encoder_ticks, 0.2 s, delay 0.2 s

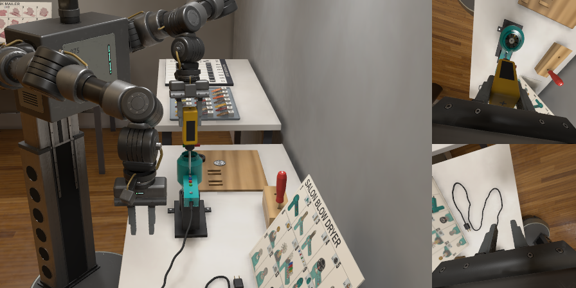R joints 106 21 -131 49 -73 34 -11, 670 -366 251, 0 0 -100, -78 -62 0, 29. L joints 115 10 -99 103 -70 13 140, 512 18 342, 17 -17 -97, 72 69 0, 42. Torso joints 781. Base. Camera 1314 -1042 900, -50 75 -43, 82 56 2
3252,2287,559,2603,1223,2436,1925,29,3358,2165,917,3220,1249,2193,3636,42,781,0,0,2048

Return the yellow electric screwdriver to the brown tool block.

3252,2288,560,2604,1223,2434,1926,29,3390,2177,928,3194,1233,2236,3607,32,781,0,0,2048
